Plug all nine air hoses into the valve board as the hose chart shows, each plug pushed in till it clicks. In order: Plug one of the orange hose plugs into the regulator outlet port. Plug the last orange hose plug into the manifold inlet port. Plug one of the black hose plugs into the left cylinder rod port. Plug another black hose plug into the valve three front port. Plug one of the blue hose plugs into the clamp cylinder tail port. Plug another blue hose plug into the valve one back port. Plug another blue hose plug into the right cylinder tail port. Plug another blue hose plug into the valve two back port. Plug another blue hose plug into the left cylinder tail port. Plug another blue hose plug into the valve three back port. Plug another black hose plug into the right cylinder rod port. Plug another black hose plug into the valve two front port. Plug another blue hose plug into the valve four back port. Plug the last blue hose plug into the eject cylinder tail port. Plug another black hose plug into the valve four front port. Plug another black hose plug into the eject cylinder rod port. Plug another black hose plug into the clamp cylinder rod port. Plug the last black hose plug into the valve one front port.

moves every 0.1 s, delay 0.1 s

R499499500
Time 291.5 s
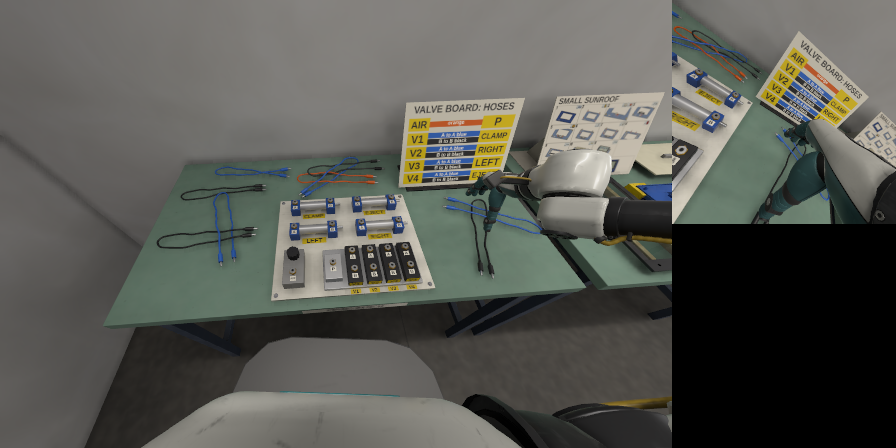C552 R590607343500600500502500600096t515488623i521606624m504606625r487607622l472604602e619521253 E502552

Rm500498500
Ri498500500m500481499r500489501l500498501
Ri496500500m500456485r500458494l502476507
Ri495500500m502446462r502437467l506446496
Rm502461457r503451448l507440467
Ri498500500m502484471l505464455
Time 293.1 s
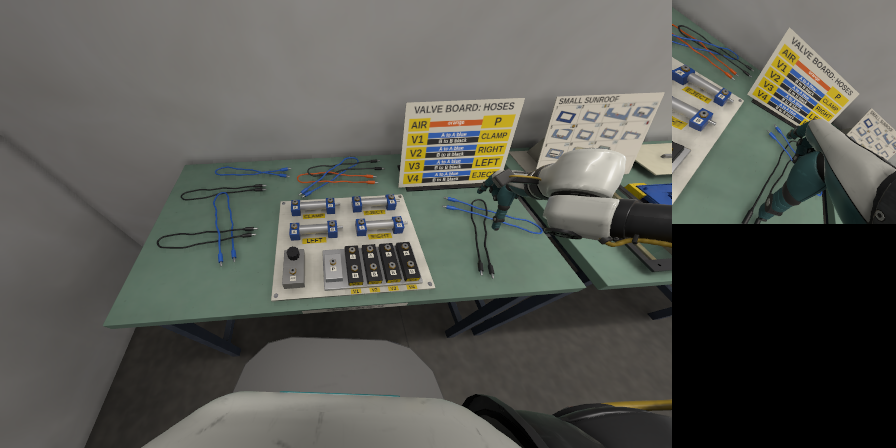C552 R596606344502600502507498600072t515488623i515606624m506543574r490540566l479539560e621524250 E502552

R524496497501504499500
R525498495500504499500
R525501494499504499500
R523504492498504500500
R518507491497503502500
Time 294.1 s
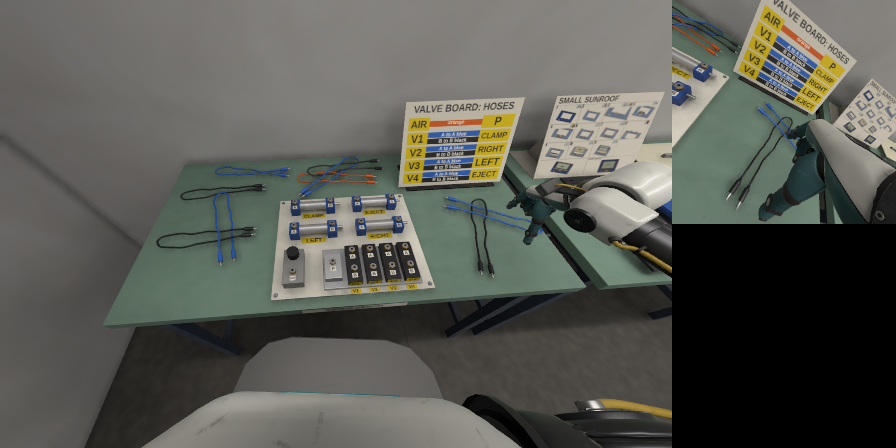C552 R614613336494600493512508599072t515488623i515606624m506543574r490540566l479539560e626561235 E502552

R479517497496489509500
R472517499496487510500
R468513502497486510500
R465510504499484510500
R464508505500483510500
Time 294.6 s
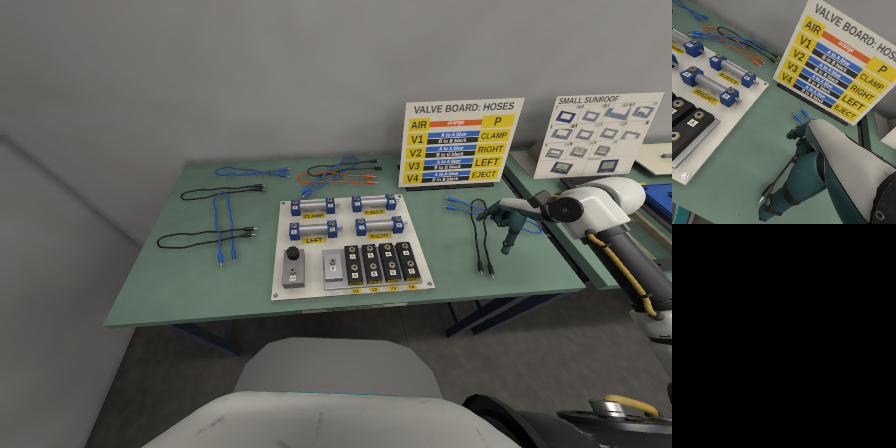C552 R600623335479596483487514598072t515488623i515606624m506543574r490540566l479539560e618585240 E502552

R463504505501483509500
R464501505502483509500
R465499504502484508500
R469497504502486507500
R474496504503488506500
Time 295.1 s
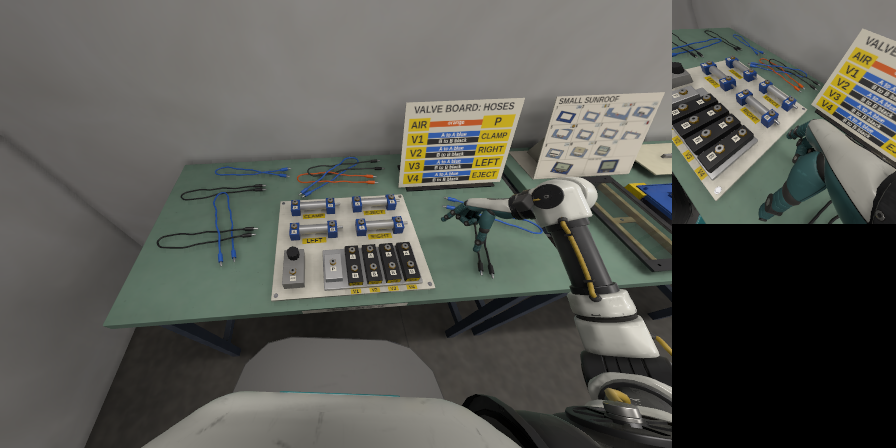C552 R581625338470593478456507589072t515488623i515606624m506543574r490540566l479539560e607600250 E502552

R478496503503490505500
R484497501502493503500
R490497501501496502500
R495497500501498501500
hold
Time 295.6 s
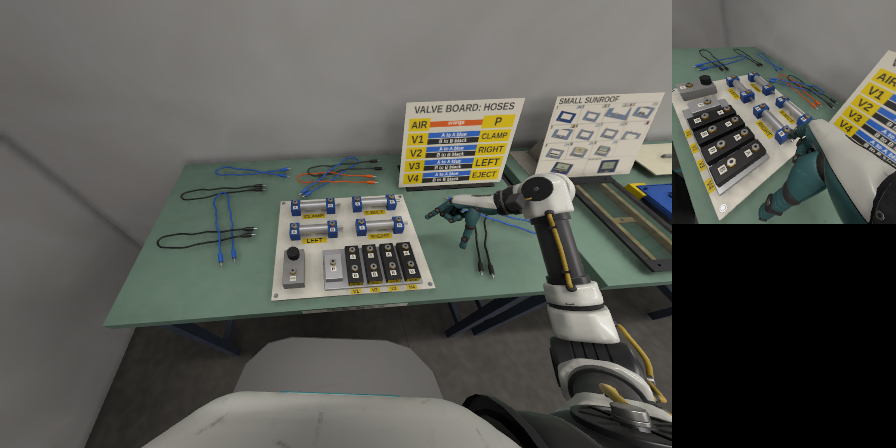C552 R573624339467591476443500582072t515488623i515606624m506543574r490540566l479539560e600605256 E502552

hold
R499499499
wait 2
R498497499
hold
R498498499
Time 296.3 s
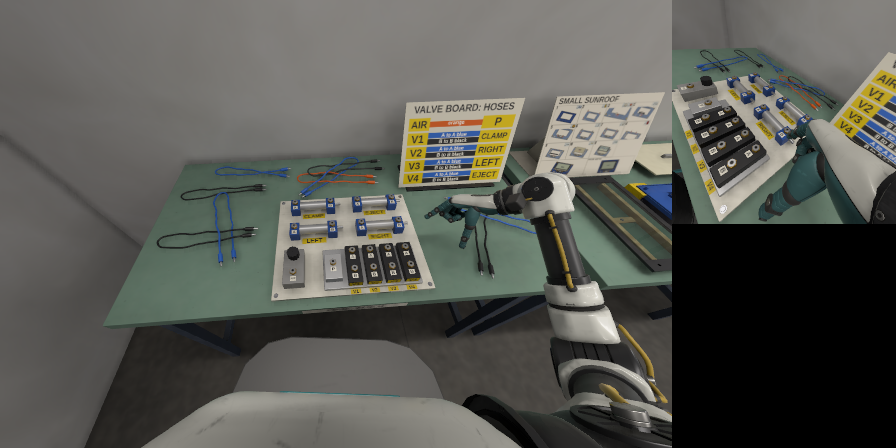C552 R572623339467592477443500582072t515488623i515606624m506543574r490540566l479539560e600605255 E502552

hold
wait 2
B499499504
B497498510
B495497517
B494495524
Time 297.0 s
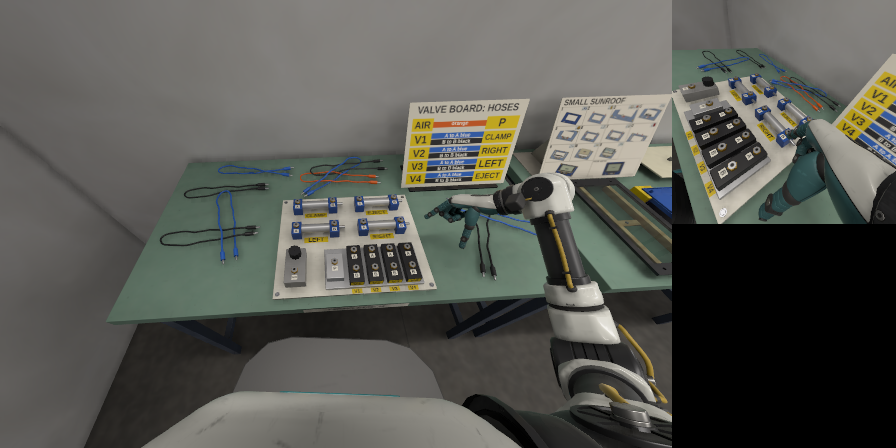C552 R572623339467591477443500582072t515488623i515606624m506543574r490540566l479539560e601605255 E502552

B492493531
B490492537
B489491543
B488489549
B486488554
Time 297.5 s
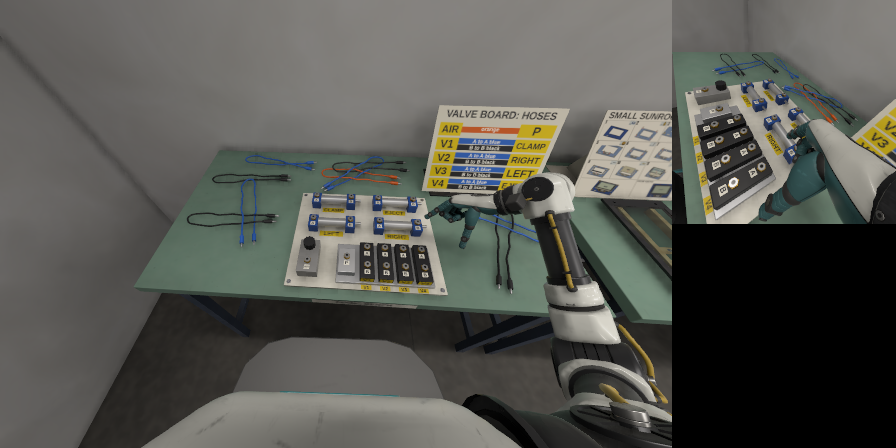C552 R572623339467591477443500582072t515488623i515606624m506543574r490540566l479539560e600605254 E502552

B484487561
B484486565
B483485569
B482485572
B481484575
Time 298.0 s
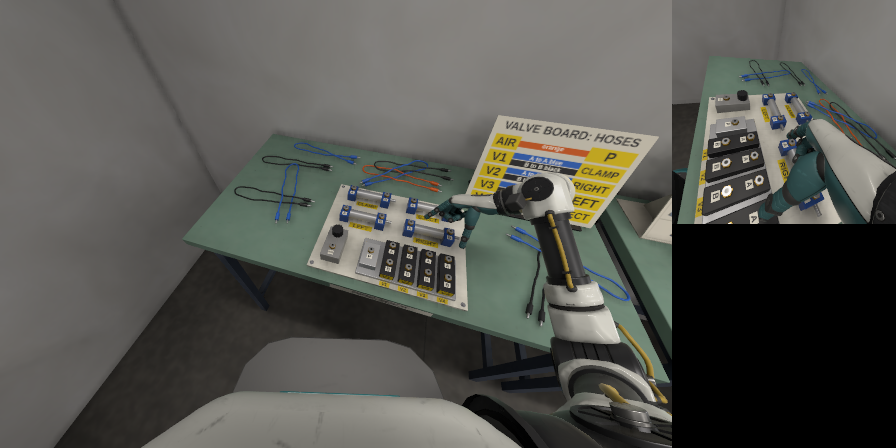C552 R572623339467591477443500582072t515488623i515606624m506543574r490540566l479539560e600605254 E502552

B480483578
B480482579
B480482581
B479481584
B479481583
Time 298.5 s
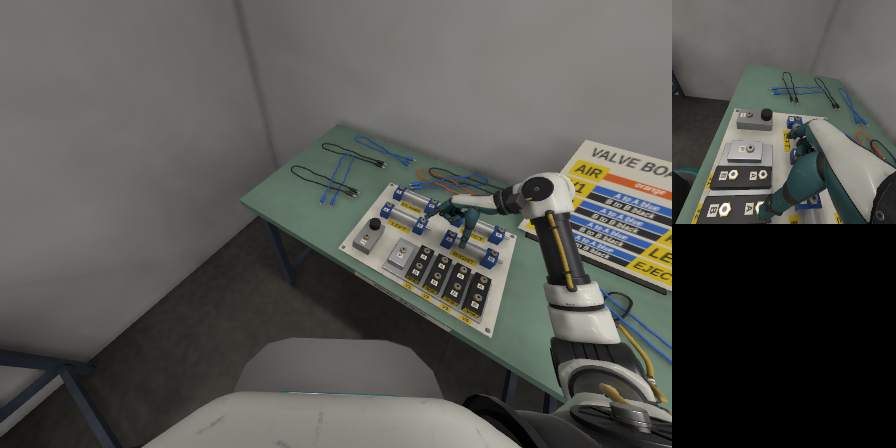C552 R572623339467591477443500582072t515488623i515606624m506543574r490540566l479539560e600605254 E502552

B480482583
B480482583
B479482582
B480483579
B481483576
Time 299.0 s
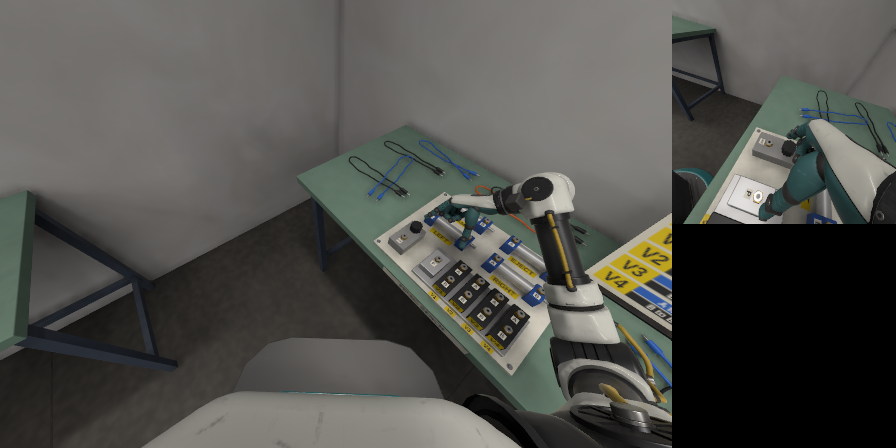C552 R572623339467591477443500582072t515488623i515606624m506543574r490540566l479539560e600605254 E502552

B481484574
B482485570
B483485567
B485486563
B486487558
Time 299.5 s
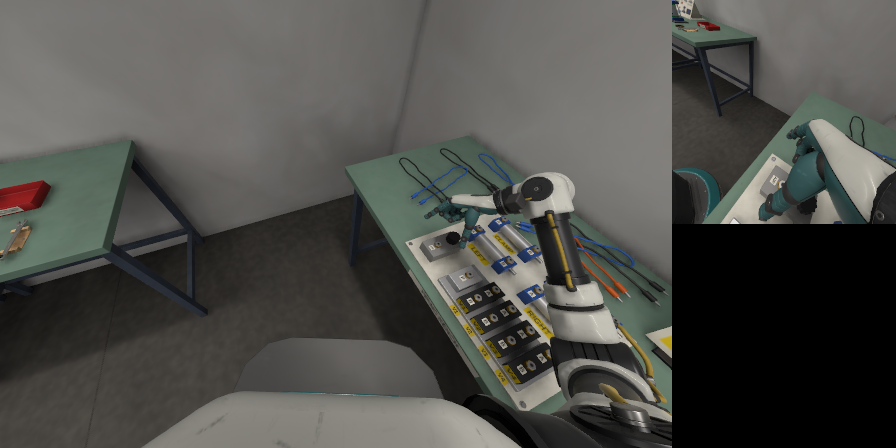C552 R572623339467592477443500582072t515488623i515606624m506543574r490540566l479539560e600605254 E502552

B487489552
B488490546
B489492540
B491493533
B493494527
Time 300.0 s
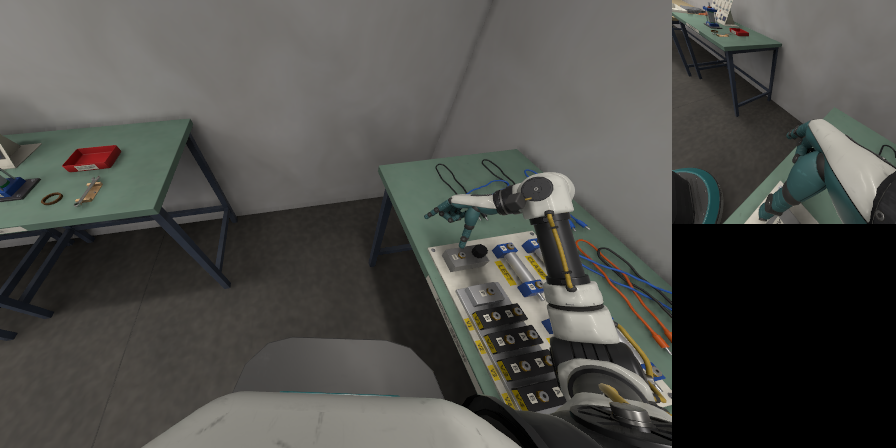C552 R572623339467591477443500582072t515488623i515606624m506543574r490540566l479539560e600605255 E502552

B495496521
B497498514
B498499507
hold
hold
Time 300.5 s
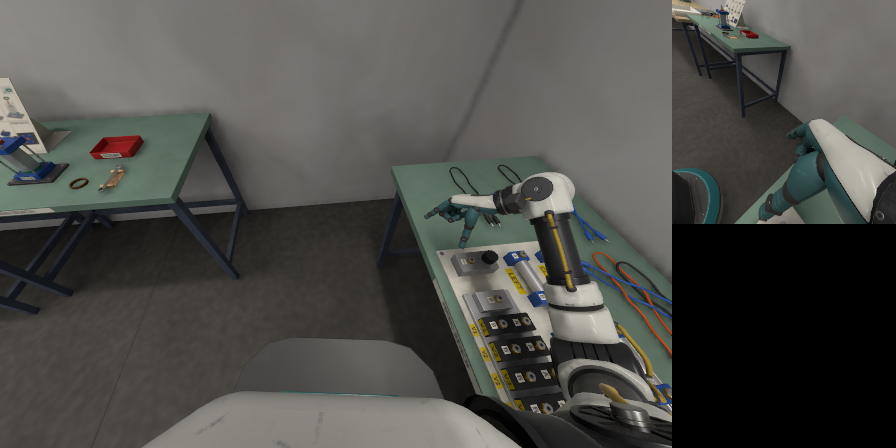C552 R572623339467592477443500582072t515488623i515606624m506543574r490540566l479539560e600605255 E502552

hold
R501499499t500501500i500499500
R507499496497502498500t500512502i500489502
R515499492493504496500t500513501i500487501
R525498487489506494500t500512500i500492501
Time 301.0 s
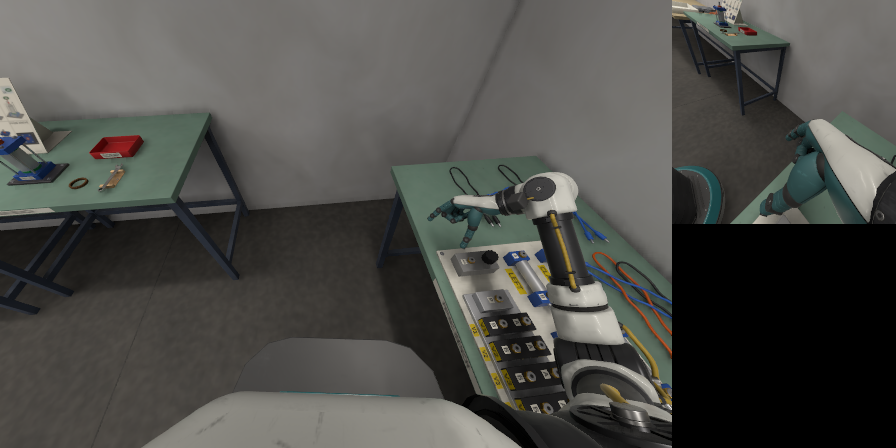C552 R575623338468591475445504583061t515495624i515598625m506543574r490540566l479539560e601604255 E502552

R533498484487508492500t500504500i500495500
R541499480484511490500t500503499i500496499
R547500476482514488500t500511501i500489501m500500499r500501499l500501499
R550499475482516487500t500501500i500499499m500500501r500501500
R552498474482517487500t500498499m500500501
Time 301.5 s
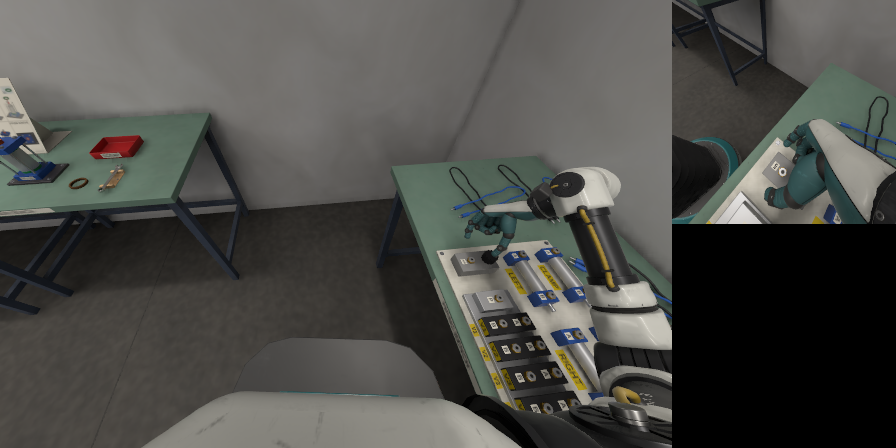C552 R596624327476586455466536587041t515508625i515585626m506543574r490540566l478539559e609596252 E502552

R552498473483518487500r500500501
R554499472483519486500t499498499
R553500471485519486500
R553500470486520485500
R553500470487521484500
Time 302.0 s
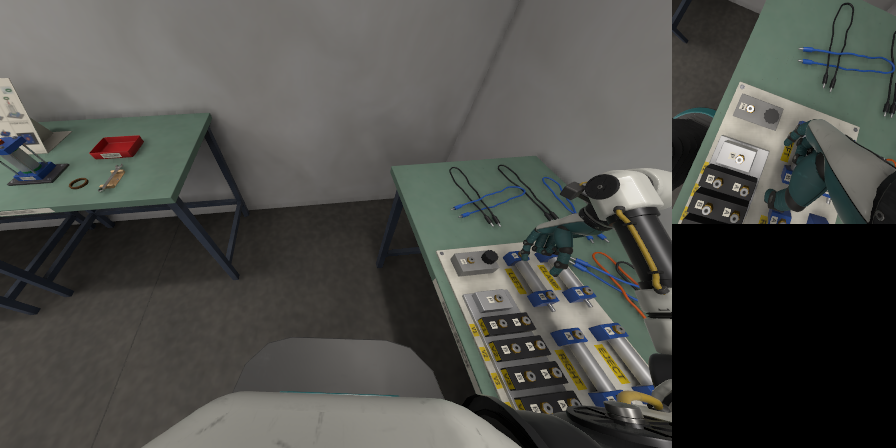C552 R626624312477576439508564576047t515504623i515589624m506543575r490540566l478539559e617586247 E502552

R553501469488522483500
R551502469489522482500t501500500
R550503468490522481500
R549503468491522480500
R547503467492522479500
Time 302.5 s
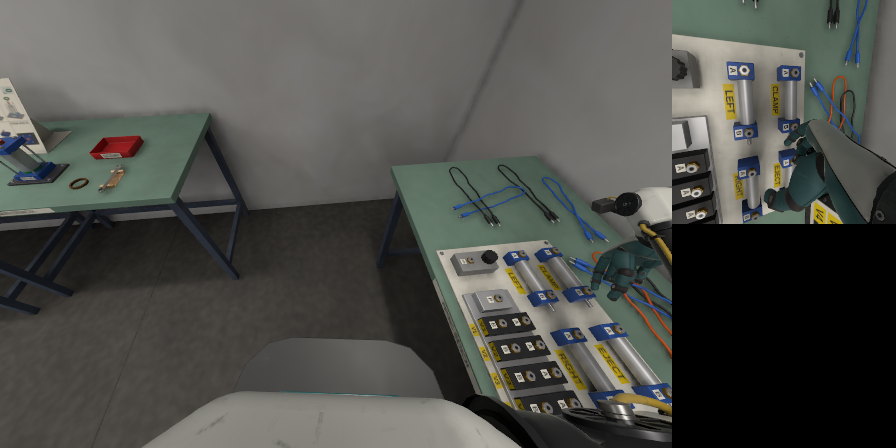C552 R654625296473570434556567549047t515504623i515589624m506543575r490540566l478539559e620580242 E502552

R547504466493521477500
R546504466494520476500
R545506465496519475500
R544508465497517475500
R545510464499515474500
